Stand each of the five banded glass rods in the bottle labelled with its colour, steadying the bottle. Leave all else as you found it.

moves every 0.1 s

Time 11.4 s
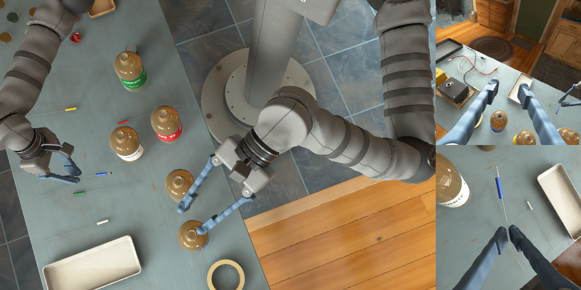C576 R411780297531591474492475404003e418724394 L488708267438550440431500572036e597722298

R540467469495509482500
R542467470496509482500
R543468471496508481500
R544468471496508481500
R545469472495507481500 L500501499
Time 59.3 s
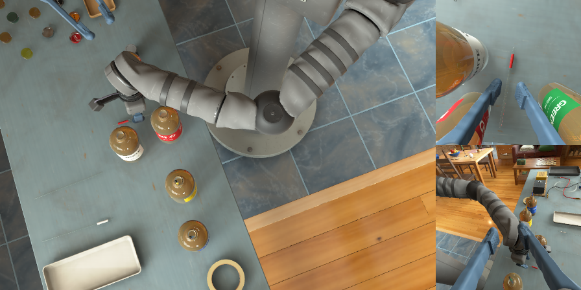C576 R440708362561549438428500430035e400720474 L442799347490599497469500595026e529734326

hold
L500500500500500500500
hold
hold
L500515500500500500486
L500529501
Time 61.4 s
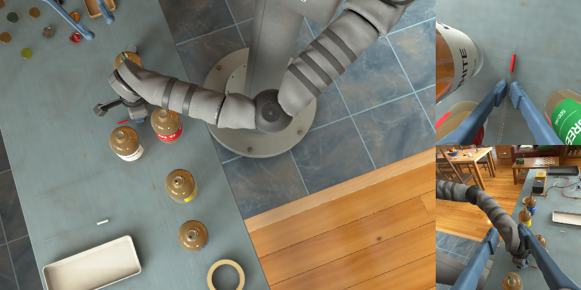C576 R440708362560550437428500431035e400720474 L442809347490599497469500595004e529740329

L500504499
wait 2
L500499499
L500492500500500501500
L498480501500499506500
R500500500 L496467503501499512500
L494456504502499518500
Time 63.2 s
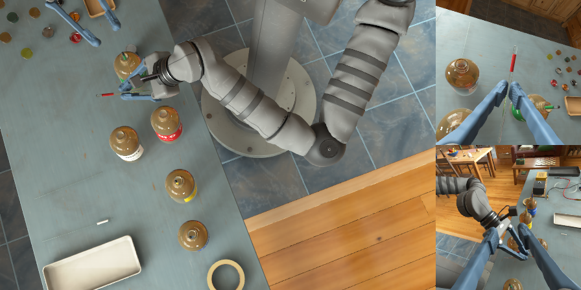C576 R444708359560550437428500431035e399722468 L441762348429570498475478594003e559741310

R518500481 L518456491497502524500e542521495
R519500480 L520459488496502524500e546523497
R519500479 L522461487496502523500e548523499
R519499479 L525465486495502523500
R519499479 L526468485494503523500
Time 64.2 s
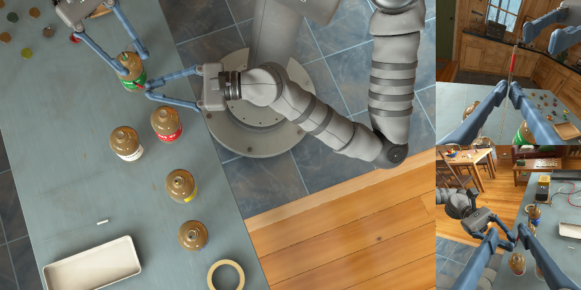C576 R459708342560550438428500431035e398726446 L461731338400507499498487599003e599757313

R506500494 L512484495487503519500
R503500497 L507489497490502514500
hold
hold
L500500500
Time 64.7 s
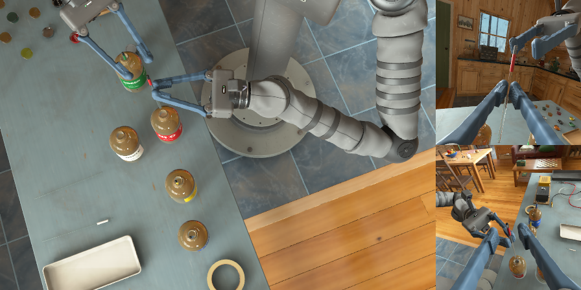C576 R461708341560550437428500431035e398726443 L464727337401490502502500600003e605761317

hold
hold
R507506493
R512511487
R515512485
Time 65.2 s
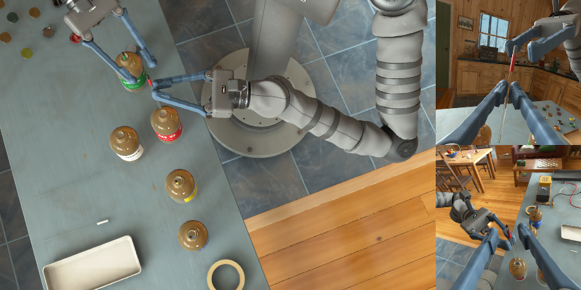C576 R463710338560550438428500431035e399727442 L464727337401489502502500600003e605762317

R511509488499500500500
R506505493
hold
R501501499
R500500500500500500464
hold
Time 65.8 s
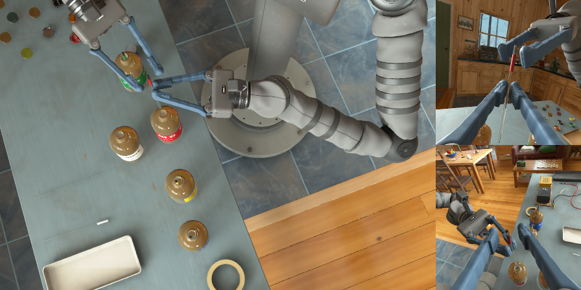C576 R466712336560550437428500431035e399729439 L464727337401489502502500600003e605762317

R500500500
hold
hold
hold
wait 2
L500500500500500500519
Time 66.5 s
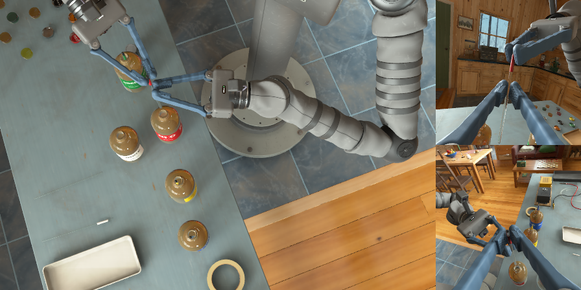C576 R466712336560550437428499431004e399729439 L464727337401489502502500600003e605762317

hold
hold
hold
hold
hold
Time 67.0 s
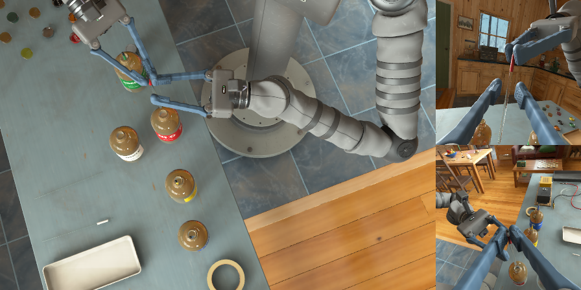C576 R466712336560550437428500431004e399729439 L464727337401489502502500600025e605762317

R500501500 L499505500500500497540
R500502500 L498514500500500493540
R500504500 L497525500500500488540
R500505500 L497534500499500484536e499480486
R500506500 L496539500499500481500e496477484
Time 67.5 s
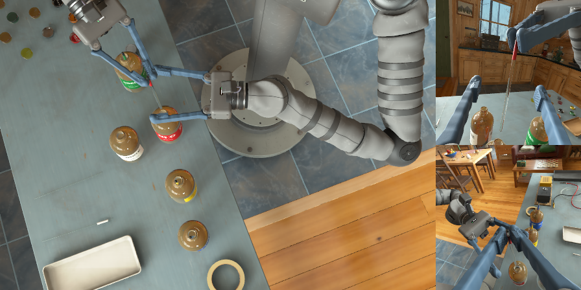C576 R466713336560550437428500431004e399729439 L463735337400503502502500600100e605757314

R500506500 L496542500499500480500
R499506500 L496542500499500479500
R500506500 L497543500499500479500
R500507500 L497543500499500479500
R500507501 L497543500500500479500
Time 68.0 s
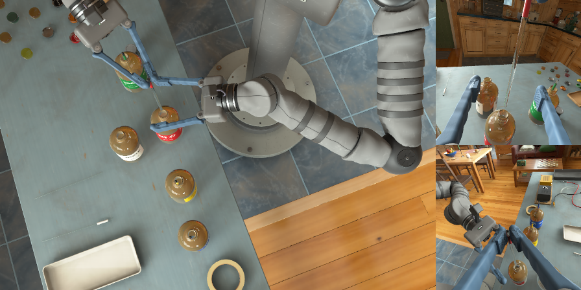C576 R466716336560550437428500431004e400731440 L462753337405532501502500600100e601748307

R500506501 L497539500500500480500
R499505501 L497533500500500483500e480485492
R500503500 L498523500499500487500e484491495
R500502500 L499513500e491495498
hold
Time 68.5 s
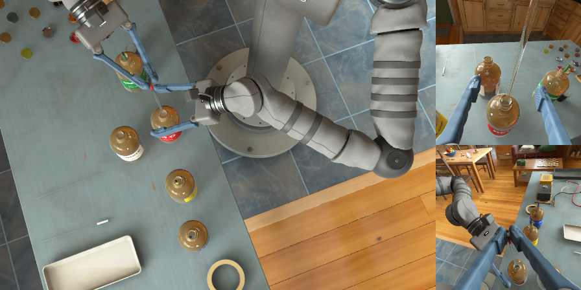C576 R465718336560550437428500431004e400732441 L461764337413550501502500600100e594743304

hold
hold
R500501500 L500514500
R500503500 L500530500
R500504500 L500548500
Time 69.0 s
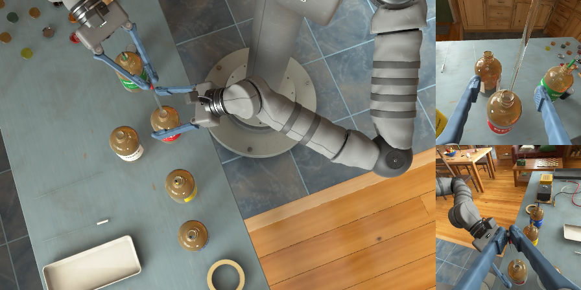C576 R465718336560550437428500431004e400732441 L461770337414550501502500600100e594744305

R500505500 L500557500
R500505500 L501563500e510535520
R500505500 L501563501500500500471e509534521
R500504500 L501552501e507527518
R500503500 L501537501e504518513
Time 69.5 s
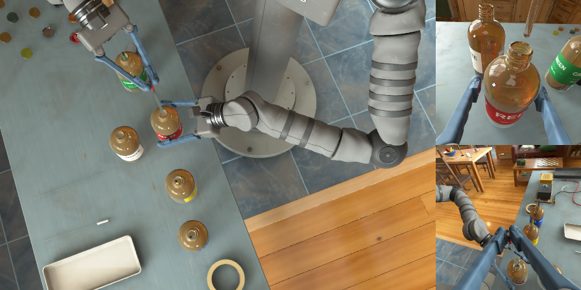C576 R466720336560550437428500431004e400733442 L461794337414550502502500600089e597757313

L501521500
hold
hold
hold
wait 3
R500505499
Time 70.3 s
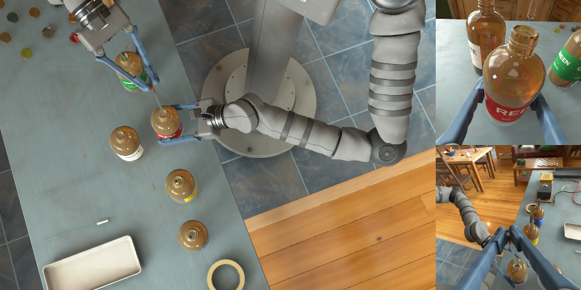C576 R466720336560550437428500431004e400733442 L461797337413550501502501600074e598760314

R500511499
R500518500
R499525500
R499535500
R500546500
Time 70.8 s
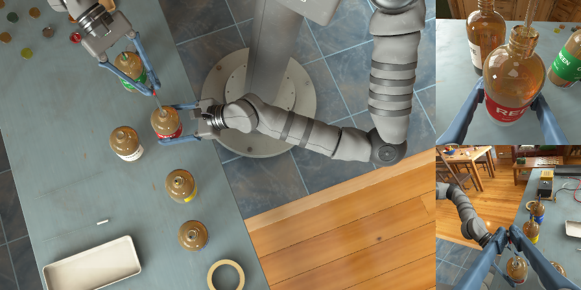C576 R465728336560550437428500431004e401736446 L461797337413550501502501600074e598760314

R500554500
R501558500
R500559500
R500557500
R499547500
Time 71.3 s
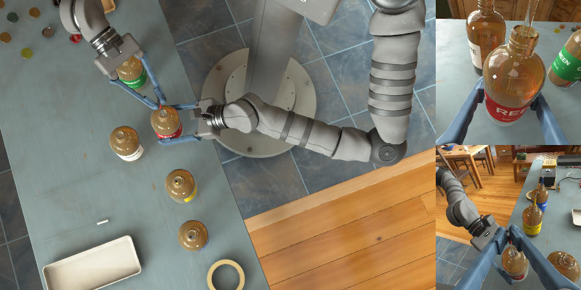C576 R466752336560549437428500431004e405746453 L461797337413550501502501600074e598760314

R500535500
R500523500
R500514500501500501530
R500507500
R500503500
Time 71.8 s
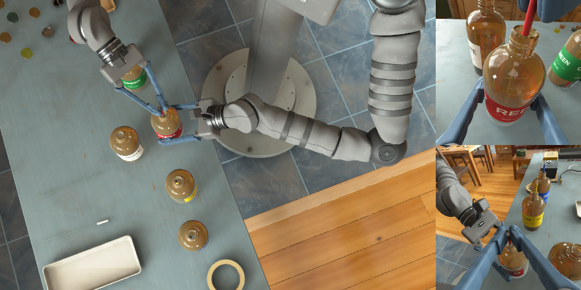C576 R466763336560550437428499431004e407749456 L461797337413550501502501600074e598760314

R500501500500500500500
hold
hold
hold
hold
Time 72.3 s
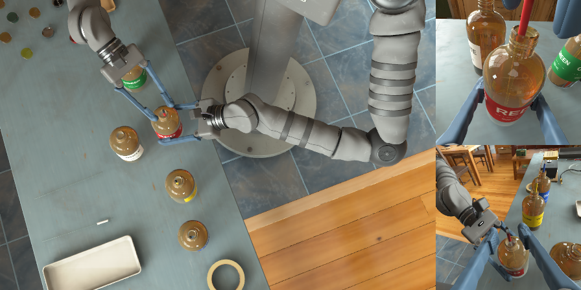C576 R466763336560550437428499431036e407749456 L461797337413550501502501600074e598760314

R496489496505503497500 L501505500500500500526
R493479492511507495500
R489471487515510493500
R487471484517512493500 L501504500501500499500
R485475480518513492500 L505493500502500500500
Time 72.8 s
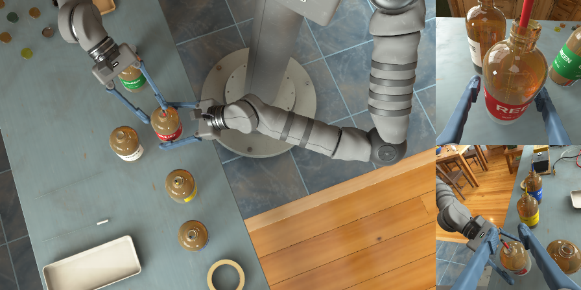C576 R462754331557556440421516441036e404745448 L461798337413550502502500600100e598760315

R483479476518514493500 L510487499503500501500
R481486472517515493500 L517479499504500502500
R479492470517516494490 L519472498506500503500
R476499467516517494500 L520466496507499503500
R475504465515518494500 L519462494507499503500
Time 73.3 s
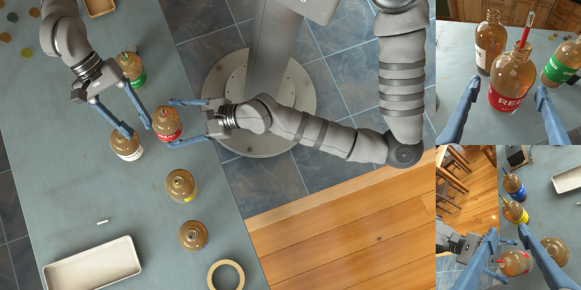C576 R455749320551565443414535464036e404738433 L467789337412547504501494600100e605755312

R474510462514519495500 L516459493507499502500
R473514461513519496500 L514457492506499502500e517475490
R473519460513520498500 L511457491506499502500
R473522460512520498500 L509457490505499502500
R473526460511521499500e514500465 L506457488504498502500
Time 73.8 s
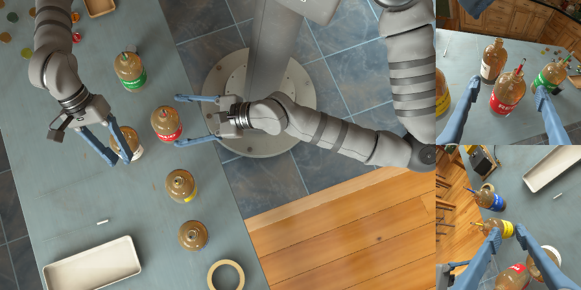C576 R443756302538575446411546500026e407735418 L474770333410544506499484599100e613744308

R473529460510521500500 L504456487503498501460
R474532461509522501500 L503457487502498501460
R475533463508522502500 L501456486502497501460
R476534465507522503500 L500457485501497500500
R477534467507522504500 L499457485500497500460
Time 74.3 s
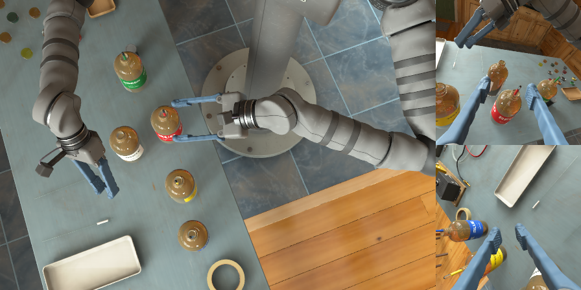C576 R432770286521582447416543533026e414735403 L475751327410542504496482598054e614733304

R479534470506523505500 L498458485499497499470
R481534473506523505500 L497458485499496499500
R483533476505523506500 L495457484498496499500
R485531479505523507500e521494472 L495458483497495498500e489474493
R488529482505523508500e519488474 L494458483496495498500
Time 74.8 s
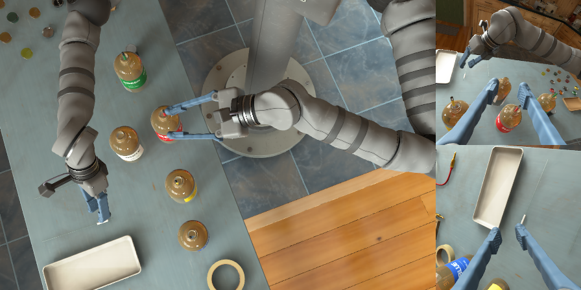C576 R426783276500587451427534560026e424735391 L473735321410544498490484598036e611720300

R489527486505523508500e519484474 L494459483496495497500
R491525490504523509500e520483474 L493459482495495497500
R493523493504522509500e523483474 L493459482494494496500
R495520497504522509500e525483474 L493461483493494496500
R497517500504522509500e529484473 L493463484493494496500
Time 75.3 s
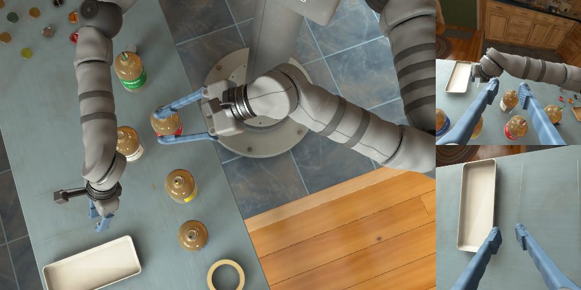C576 R422794272475589461448521583026e433728380 L471718313413548488482492598036e605707297

R499514503504522510500e531485474 L494469486493495497500
R500511505504521509500e533487475 L496475488494495497500
R500506505502515507500e525491482 L498485492
hold
hold
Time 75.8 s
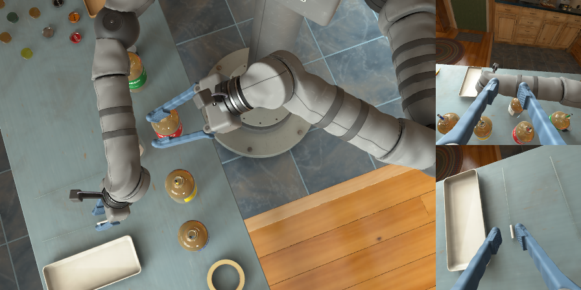C576 R422798273456586474469513594026e444723371 L469708309416550479476500597036e600699297

hold
hold
R498510499501500500486
R495518498e512507495
R494523498
R495520497
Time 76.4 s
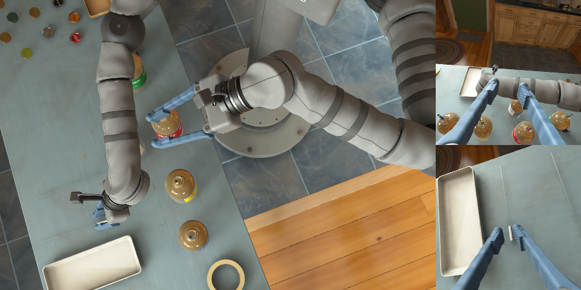C576 R420802273456586475470512594012e448725370 L469708309416550479476500597036e600699297

R497516498
R499513499
R500511500
R500507500
hold
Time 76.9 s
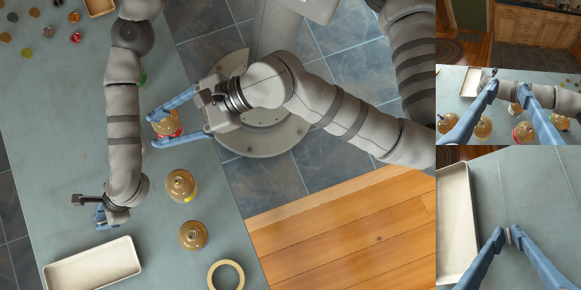C576 R420807272456586475470512594012e452728369 L469708309416550479476500597036e600699297

hold
R500503500499499500488
hold
hold
R500503499500500500500
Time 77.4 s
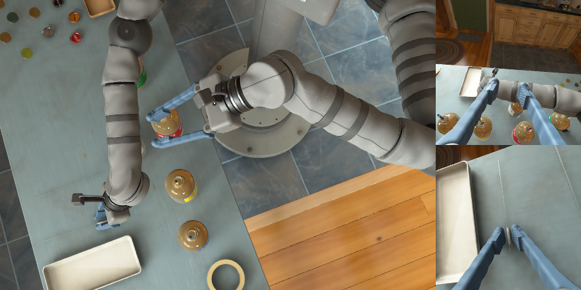C576 R420807272456586474469513594011e450728370 L469708309416550479476500597036e600699297

R500503499
hold
hold
hold
R503503503502499500500
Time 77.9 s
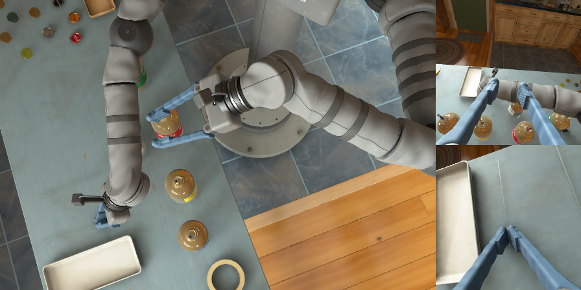C576 R420808272456586474469513594000e451728369 L469708309416550479476500597036e600699297

R506503506504498501500
R511503510506497502500
R514503512507497502500
R511504509506498502500
R506504506
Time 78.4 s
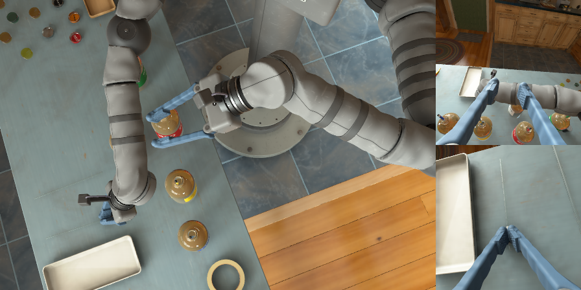C576 R423807275454586478465506594000e450727369 L469708309416550479476500597036e600699297

hold
L500500500
hold
hold
R506503505503499499500
